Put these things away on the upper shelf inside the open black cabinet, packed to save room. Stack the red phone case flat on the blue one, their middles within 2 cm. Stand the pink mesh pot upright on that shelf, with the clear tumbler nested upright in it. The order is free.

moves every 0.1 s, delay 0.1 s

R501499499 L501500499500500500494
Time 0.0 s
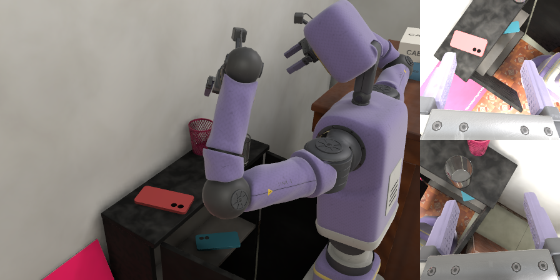C532 R556622542426564519504476597068e636624537 L507605451488567574596526492068e506621389

R501500498501498502500 L498504501500498498500
R500500496502495504495 L494510505500495496485
R499500494503491507500 L490517509500492493500
R498500492504488510497 L486524512500489490489
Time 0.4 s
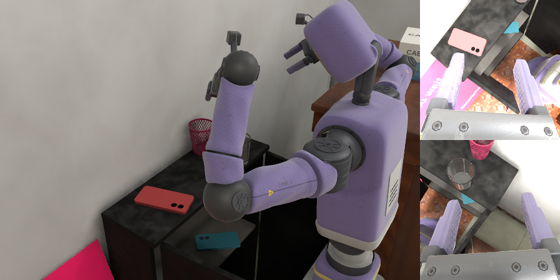C532 R555622541422561516500474597063e638624535 L505608453487567573598522497052e506622389

R499500490505487511500 L484527513500487488500
R499499490505486512497 L483528513501486488489
R499500490505486512500 L483529513501486488500
R499500491505486511497 L483529513500487488491
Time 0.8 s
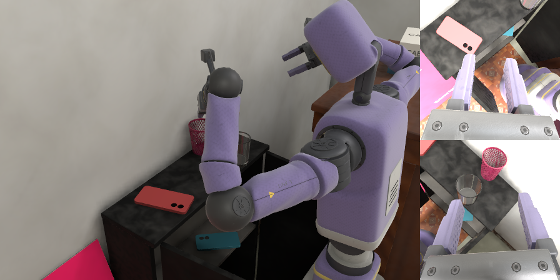C532 R554622538411546503485465593057e646623529 L497620460485570570599504517030e507626387

R499499490506486511500 L483528514500487488500
R499500490506486511497 L484528514500486487492
R500500490505486511500 L484528513501486487500
R500500490505486511497 L484528512501487488496
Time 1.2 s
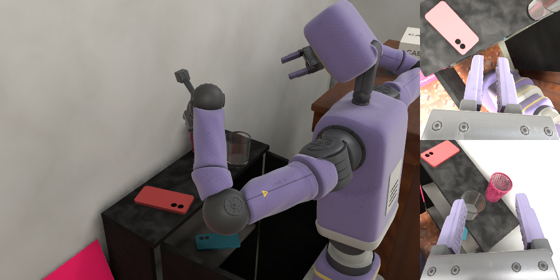C532 R553622534406530487473454585051e650624526 L489633466486573567592485536014e505630389

R500500489506486511500 L485528511501488487500
R500500489506486512497 L485528510501488487500
R499501489505486512500 L486528510501488487500
R499501489505486511496 L486528510501488486492
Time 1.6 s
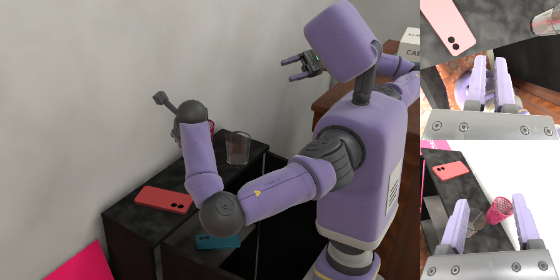C532 R553623529406516469465443574045e649628526 L482646471488575565579467552009e504635392

R498502489506486511500 L486527510502488486500
R496504489506486512493 L488527509502488486500
R490509488505487511500 L488527508502489486500
R482514488503489510497 L488527507502489485500
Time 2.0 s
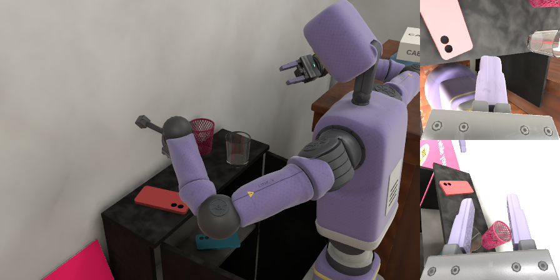C532 R551624525413503450462431561034e646630530 L476659476493576565560451563000e503640397

R474519492500495505500 L488527506502489485500
R467523497496504498500 L489526506503490486500
R467523501494511493500 L490526506503490486500
R472520504494514490500 L489526507503490486500
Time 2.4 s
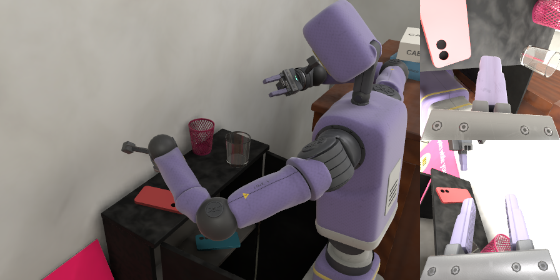C532 R538633523415498448463432563031e635628538 L471671480500574567536437569000e502646401

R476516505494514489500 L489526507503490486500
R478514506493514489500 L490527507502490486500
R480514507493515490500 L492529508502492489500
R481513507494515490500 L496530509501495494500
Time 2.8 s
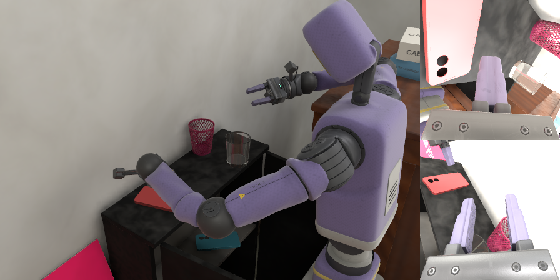C532 R526641526406509466467444576031e628628541 L466683483506571570511429570000e502651408

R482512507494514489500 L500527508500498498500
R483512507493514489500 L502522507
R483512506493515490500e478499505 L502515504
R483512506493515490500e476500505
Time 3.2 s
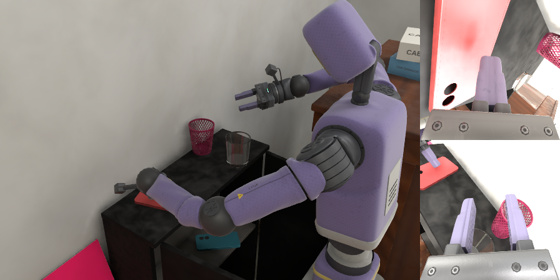C532 R518647529404522485477458588031e620627544 L465695487507570571507429570000e504656415

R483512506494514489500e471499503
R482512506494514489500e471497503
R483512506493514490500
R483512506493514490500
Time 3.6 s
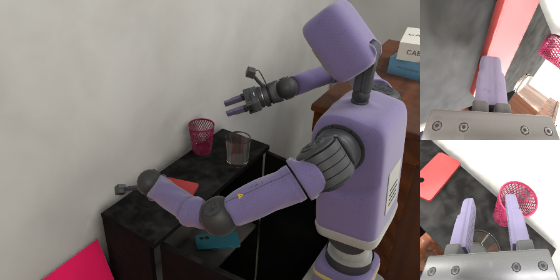C532 R510654532407537502490470595031e609626545 L465696487507570571507429570000e504656416

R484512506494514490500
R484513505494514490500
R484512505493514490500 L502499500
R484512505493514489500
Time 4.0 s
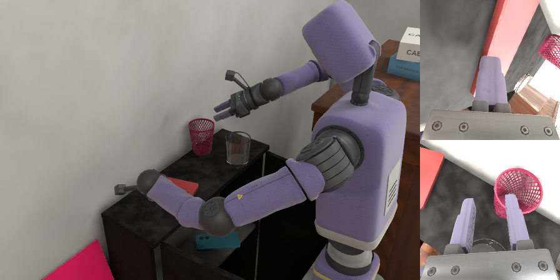C532 R502660535416552516507480598031e596625545 L465696487507570571507429570000e504657415

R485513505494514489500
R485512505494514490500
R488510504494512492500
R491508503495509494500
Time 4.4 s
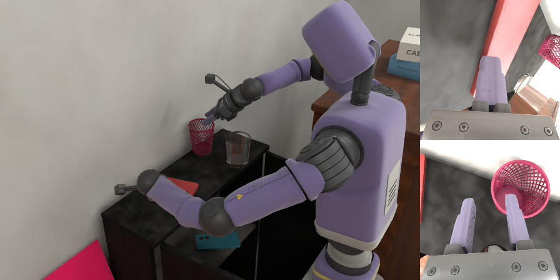C532 R494666537430567527525488596031e582623541 L465696487507570571507429570000e504657415

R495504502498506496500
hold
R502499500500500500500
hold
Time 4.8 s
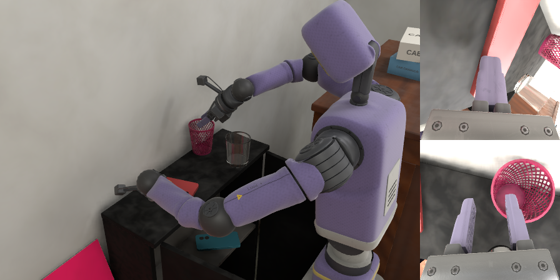C532 R492667538436571529531489594031e576623538 L465696487507570571507429570000e504657415

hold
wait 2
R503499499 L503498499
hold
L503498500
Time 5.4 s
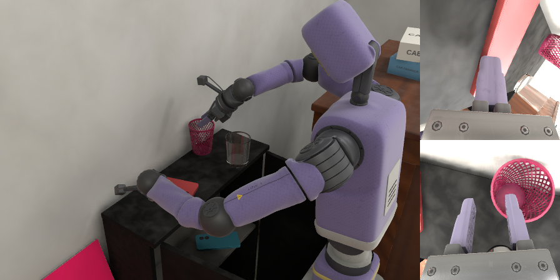C532 R492667538436571529531489595031e577623538 L465695487507570571507429570000e504657415

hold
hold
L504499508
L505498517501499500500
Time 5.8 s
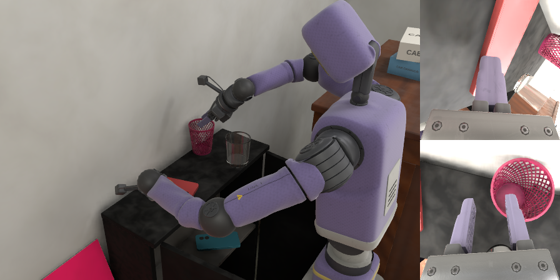C532 R492667538436571529531489595031e577623538 L465695487507570571507429570000e504657415

L506498523
L507499526
L506498524500499500500
L505498518
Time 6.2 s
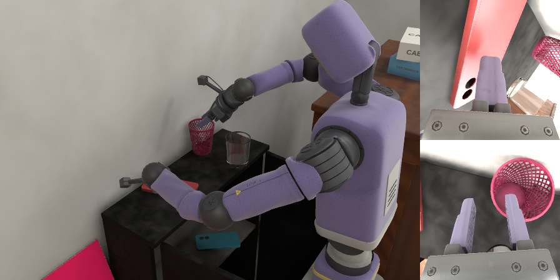C532 R492667538436571529531489595031e577623538 L467695497506570572506428569000e504657422

L504498510
hold
hold
L502499498
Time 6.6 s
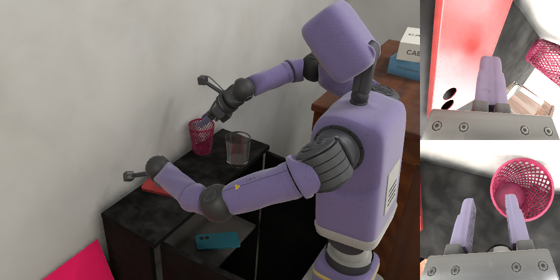C532 R492667538436571529531489595031e577623538 L468695502506570572505428569000e504656426

L502500499
L502504499
L502507499
L503505499
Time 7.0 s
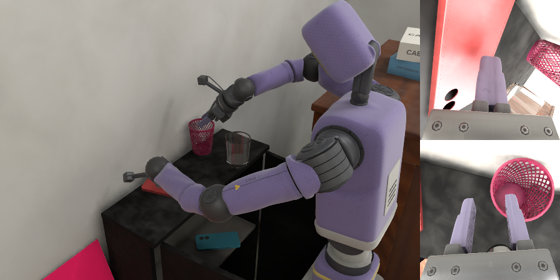C532 R492667538436571529531489595031e577623538 L468696502506570572505428569000e504657427

hold
hold
L502500499500500500500
L502501499
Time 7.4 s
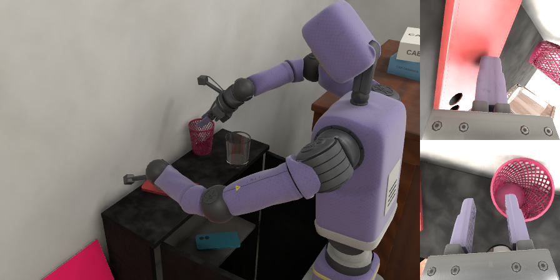C532 R492667538436571529531489595031e577623538 L468697502506569572505428569000e504657427

L504501499
L510501499
L519502499
L525501499
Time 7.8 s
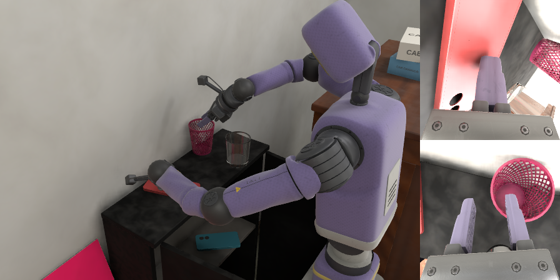C532 R492667538436571529531489595031e577623538 L470698502505569572505428569000e504658426

L529501499
L530502499
L530502499
L530502499
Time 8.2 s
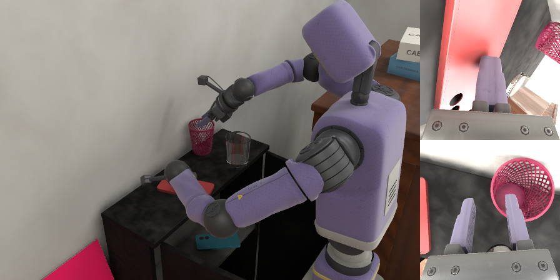C532 R492667538436571529531489595031e577623538 L481698501505569572505428569000e506660418

L530502499
L530502499
L529502499
L527502499
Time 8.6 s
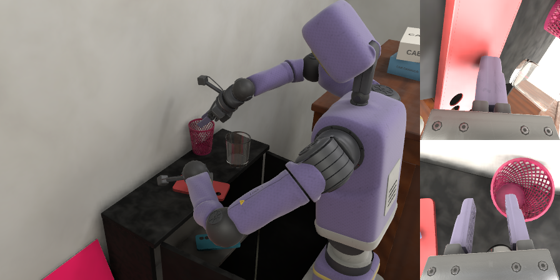C532 R492667538436571529531489595031e577623538 L493698501505569572505428569000e507662413

L522503499
L514502499
hold
hold
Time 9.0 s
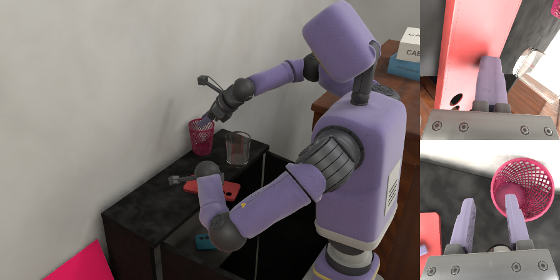C532 R492667538436571529531489595031e577623538 L499698501505569572505428569000e508663411

hold
R497507506 L504493494501500500500
R493515510 L506486488503499500510
R492520508 L509489482509498500508
R493524504 L514499477515497500512
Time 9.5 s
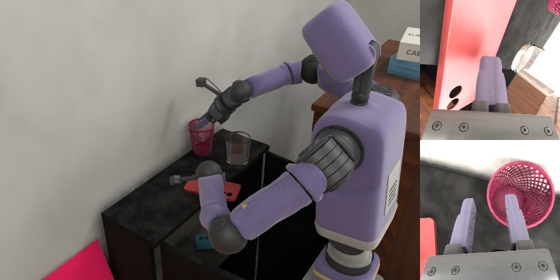C532 R490671541436571529531490595031e575625537 L500695498504567574505426567000e508662408

R495523502 L516503475518497500500
R497520501500500500476 L517503475519497500512
R500512501 L517503476519496500500
L517503477518496501506
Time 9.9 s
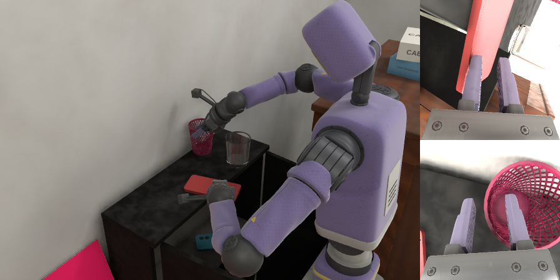C532 R487681542436571529531490595025e572631535 L506695487501547588502412547018e515661391

L515505481518496501500
R502500499500500500497 L510506487519496500505
L506507497519496500500
R501500500 L504509507517497500500
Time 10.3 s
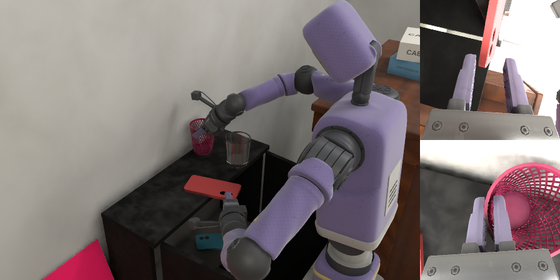C532 R487682542436571529531489595007e571631535 L511698479494521598500402521029e516657386

L501507514512498500500
L500504518507499500500
L499501520503499501500
L499499518
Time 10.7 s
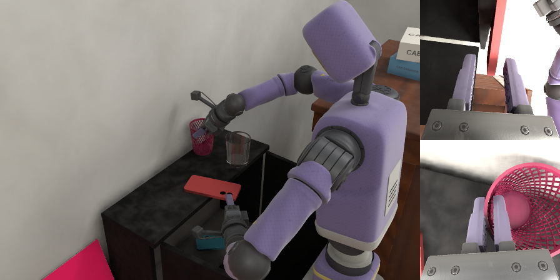C532 R487682542436571529531489595007e571631535 L511701484491501600499400501029e518665393

L500499510500500500500
hold
hold
L501499500500500500471
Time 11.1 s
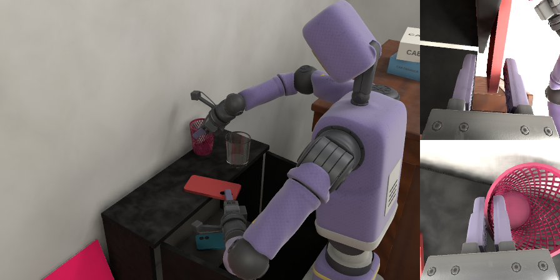C532 R487682542436571529531489595007e571631535 L511701489491500600500400500029e518668397

hold
hold
hold
hold
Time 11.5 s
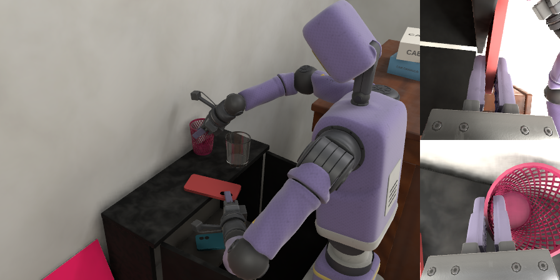C532 R487682542436571529531489595007e571631535 L511700489491499600500400499009e518667397

hold
hold
hold
R504490497 L503493494498498499500
R506479495 L505484488498496498500
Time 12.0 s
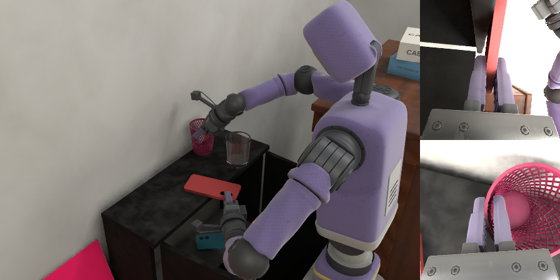C532 R487681542436571529531489595007e571631535 L511700489490499600500400499008e518668397

R509465491 L508483479498490499500e517495474
R512456489 L510489471497485499500e526498471
R513451488 L510492467497483498500
R514453487500501500500 L509493468497482498500
